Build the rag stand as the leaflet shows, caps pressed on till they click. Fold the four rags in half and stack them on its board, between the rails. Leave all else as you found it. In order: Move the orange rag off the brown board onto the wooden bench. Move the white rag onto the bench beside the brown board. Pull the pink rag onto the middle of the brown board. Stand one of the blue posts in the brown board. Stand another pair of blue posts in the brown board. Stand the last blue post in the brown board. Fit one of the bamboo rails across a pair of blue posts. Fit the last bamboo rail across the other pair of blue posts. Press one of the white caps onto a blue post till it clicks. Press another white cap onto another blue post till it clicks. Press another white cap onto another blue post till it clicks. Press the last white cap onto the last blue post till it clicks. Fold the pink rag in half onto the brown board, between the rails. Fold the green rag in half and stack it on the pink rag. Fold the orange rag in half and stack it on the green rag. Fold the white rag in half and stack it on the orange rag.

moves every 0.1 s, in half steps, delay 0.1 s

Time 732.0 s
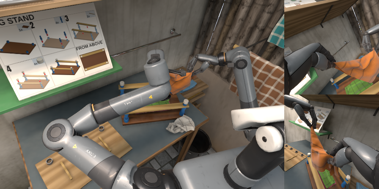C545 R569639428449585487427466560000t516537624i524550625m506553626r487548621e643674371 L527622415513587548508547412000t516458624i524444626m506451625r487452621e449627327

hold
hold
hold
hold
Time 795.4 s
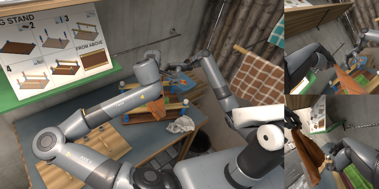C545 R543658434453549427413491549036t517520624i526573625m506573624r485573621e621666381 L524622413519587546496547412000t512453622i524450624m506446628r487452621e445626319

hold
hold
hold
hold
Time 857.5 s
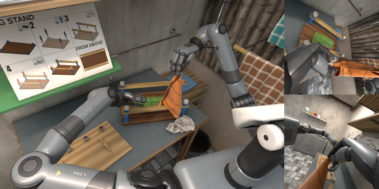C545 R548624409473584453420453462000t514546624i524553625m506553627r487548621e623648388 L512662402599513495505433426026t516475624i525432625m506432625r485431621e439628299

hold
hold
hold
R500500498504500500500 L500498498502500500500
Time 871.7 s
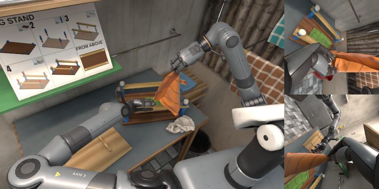C545 R547624412466590527422489439000t514547623i524553625m506554627r487548621e634646387 L523666399599502511510432427026t517475624i525432625m506432625r485431621e439627296

L516526505483490477500
L517524509486490475500
L519524511488490473500
L521520513490492473500
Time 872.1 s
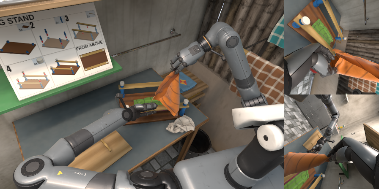C545 R547624412466590527422489439000t514547623i524553625m506554627r487548621e634646387 L526671400597486519502423437026t517475624i525432625m506432625r485431621e439633299

L521518513492492475500
L517514513493492480500
L513510509495496486500
L510508507497496490500
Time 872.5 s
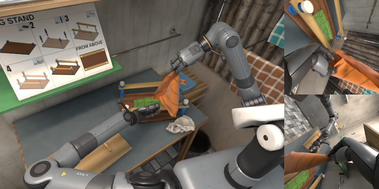C545 R547624412466590527422489439000t514547623i524553625m506554627r487548621e634646387 L531675404592470527491419442026t517475624i525432625m506432625r485431621e441643301

L506504502498498494500
hold
hold
hold
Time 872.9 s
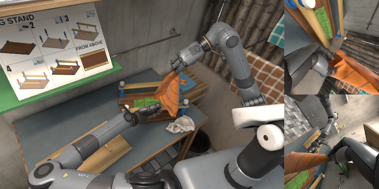C545 R547624412466590527422489439000t514547623i524553625m506554627r487548621e634646387 L532676404589466528487419443026t517475624i525432625m506432625r485431621e441647302

hold
hold
hold
hold
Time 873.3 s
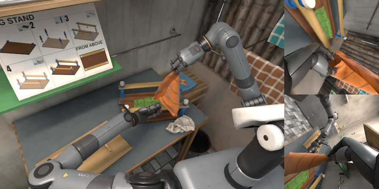C545 R547624412466590527422489439000t514547623i524553625m506554627r487548621e634646387 L532676404590466528487419443026t517475624i525432625m506432625r485431621e441647302

hold
hold
hold
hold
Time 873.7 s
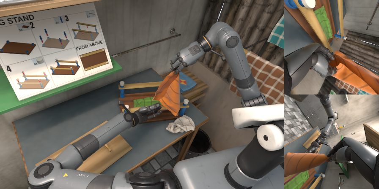C545 R547624412466590527422489439000t514547623i524553625m506554627r487548621e634646387 L532676404590466528487419443026t517475624i525432625m506432625r485431621e441647302

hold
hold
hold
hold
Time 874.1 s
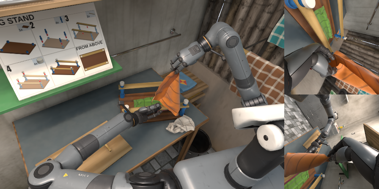C545 R547624412466590527422489439000t514547623i524553625m506554627r487548621e634646387 L532676404590466528487419443026t517475624i525432625m506432625r485431621e441647302

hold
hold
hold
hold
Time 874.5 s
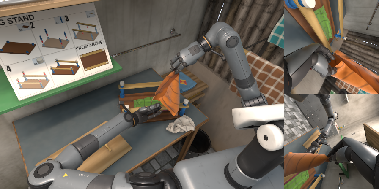C545 R547624412466590527422489439000t514547623i524553625m506554627r487548621e634646387 L532676404590466528487419443026t517475624i525432625m506432625r485431621e441647302

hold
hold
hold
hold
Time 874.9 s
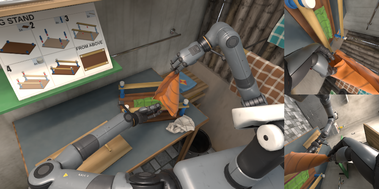C545 R547624412466590527422489439000t514547623i524553625m506554627r487548621e634646387 L532676404590466528487419443026t517475624i525432625m506432625r485431621e441647302

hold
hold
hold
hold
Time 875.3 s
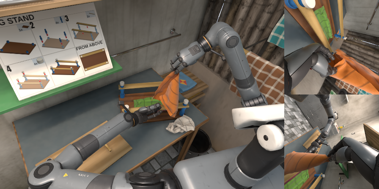C545 R547624412466590527422489439000t514547623i524553625m506554627r487548621e634646387 L532676404590466528487419443026t517475624i525432625m506432625r485431621e441647302

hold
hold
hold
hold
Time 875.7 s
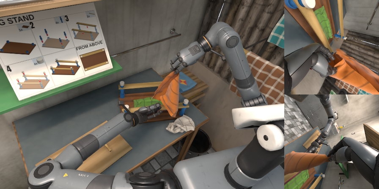C545 R547624412466590527422489439000t514547623i524553625m506554627r487548621e634646387 L532676404590466528487419443026t517475624i525432625m506432625r485431621e441647302

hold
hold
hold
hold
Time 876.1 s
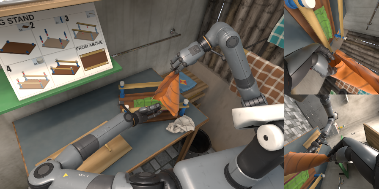C545 R547624412466590527422489439000t514547623i524553625m506554627r487548621e634646387 L532676404590466528487419443026t517475624i525432625m506432625r485431621e441647302

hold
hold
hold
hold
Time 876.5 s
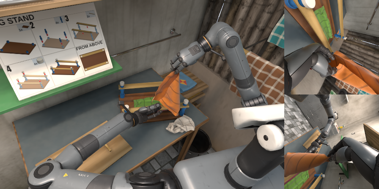C545 R547624412466590527422489439000t514547623i524553625m506554627r487548621e634646387 L532676404590466528487419443026t517475624i525432625m506432625r485431621e441647302

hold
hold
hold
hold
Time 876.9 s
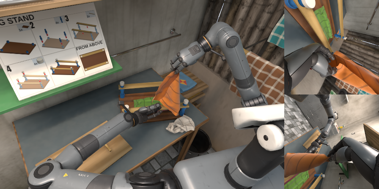C545 R547624412466590527422489439000t514547623i524553625m506554627r487548621e634646387 L532676404590466528487419443026t517475624i525432625m506432625r485431621e441647302

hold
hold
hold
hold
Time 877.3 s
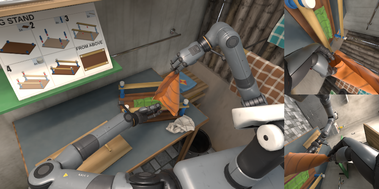C545 R547624412466590527422489439000t514547623i524553625m506554627r487548621e634646387 L532676404590466528487419443026t517475624i525432625m506432625r485431621e441647302

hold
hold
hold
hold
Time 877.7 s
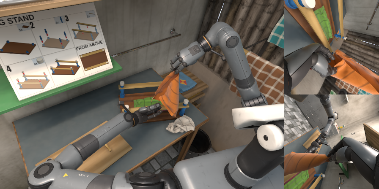C545 R547624412466590527422489439000t514547623i524553625m506554627r487548621e634646387 L532676404590466528487419443026t517475624i525432625m506432625r485431621e441647302

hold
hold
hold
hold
